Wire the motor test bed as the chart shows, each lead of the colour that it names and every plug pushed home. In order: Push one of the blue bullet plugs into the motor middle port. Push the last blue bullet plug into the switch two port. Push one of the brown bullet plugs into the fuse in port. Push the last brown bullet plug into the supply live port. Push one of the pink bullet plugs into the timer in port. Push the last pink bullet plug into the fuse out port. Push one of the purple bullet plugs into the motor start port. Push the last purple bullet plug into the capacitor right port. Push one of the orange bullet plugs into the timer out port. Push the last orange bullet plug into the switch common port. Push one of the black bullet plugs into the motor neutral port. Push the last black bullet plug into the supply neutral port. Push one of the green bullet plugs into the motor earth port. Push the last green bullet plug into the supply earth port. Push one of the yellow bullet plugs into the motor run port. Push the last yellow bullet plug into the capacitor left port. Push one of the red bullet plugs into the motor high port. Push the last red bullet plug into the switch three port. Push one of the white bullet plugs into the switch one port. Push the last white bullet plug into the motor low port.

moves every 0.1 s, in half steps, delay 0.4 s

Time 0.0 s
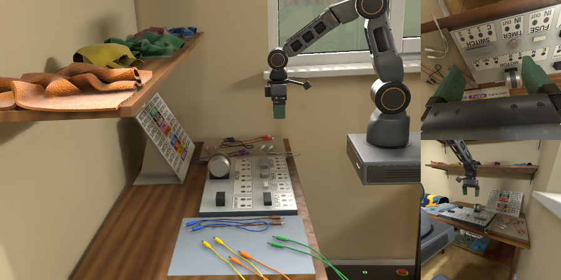C517 R556604649500600500489500401094e629513636

hold
B500500504
B500500514
B500500530
B500500545
R499500497 B500500557
B500500566
B500500574
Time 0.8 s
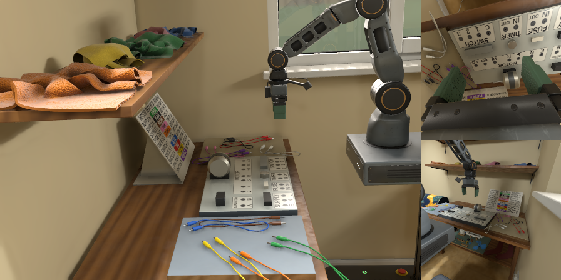C517 R556604647500600500491500400094e629513636

B500500577
B500500578
B500500575
B500500570
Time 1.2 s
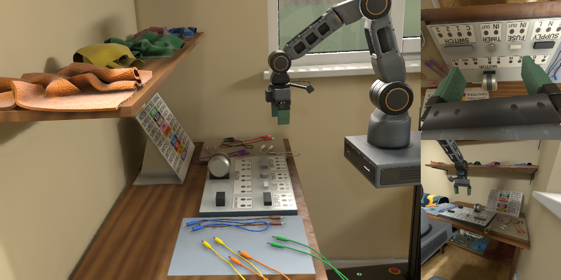C517 R555604628500600500508500400094e629513631

B500500562
B500500551
B500500539
B500500524
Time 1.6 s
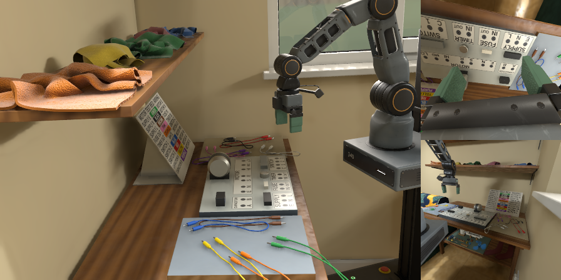C517 R558604604500600500530500405094e630513623

R499500502 B502500509
B511500501
R499500502 B526500499
B541500499
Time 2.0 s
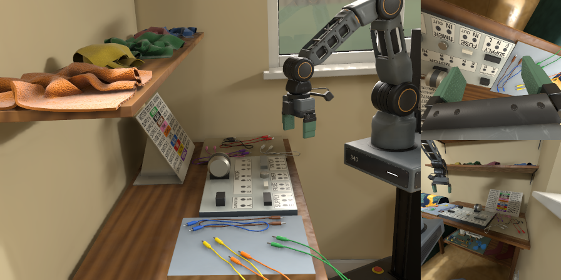C517 R563604590500600500543500410094e631513618

B551500499
B552500499
B546500500
B533500500
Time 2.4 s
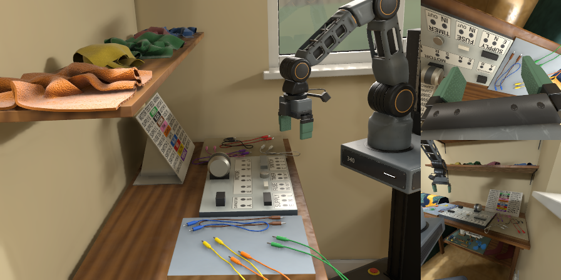C517 R557603587499600500543500410094e627513615

B517500500
B504500491
B499500476
R499500502 B499500463
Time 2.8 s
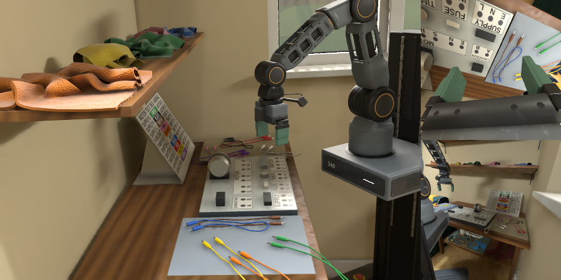C517 R539604578500600500543500410094e609513607

B500500463
B500500478
hold
R501500498
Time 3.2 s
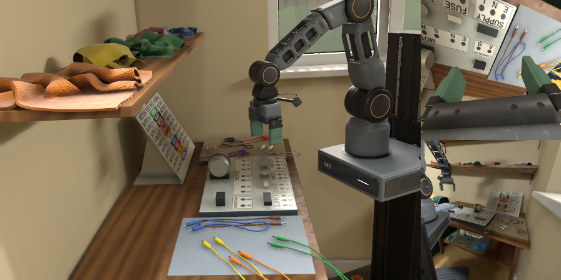C517 R535603581500600500540500408094e605513606

hold
hold
hold
R497504496496506498460
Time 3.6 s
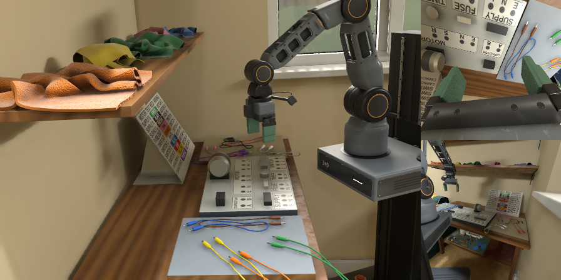C517 R533604587500600500534500406094e604513608

R493508492493514496460
R487514487487522496460
R485518481483530494500
R483520480479532492460
